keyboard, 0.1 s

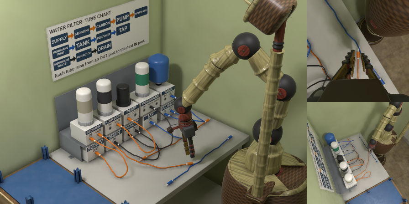R 182 1343 1834, 18 98 5, 27 0 -96, 20. Camera 1418, 0 50 87, 100 0 0

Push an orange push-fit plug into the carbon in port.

> a6 f13 s2 e1
